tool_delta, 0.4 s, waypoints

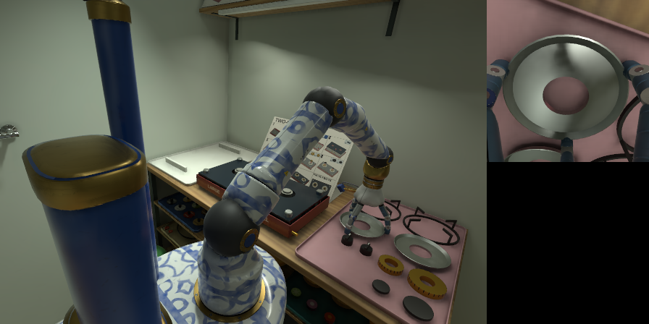R 437 510 712, 1 100 -1, 84 -1 54, 139, tips 0 -80 147, 66 36 147, -67 37 147. Base. Camera 527, 2 38 92, 100 -4 0

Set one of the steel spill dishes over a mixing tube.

R502498436500500500485t500513504i476487504m522488504 B500500500
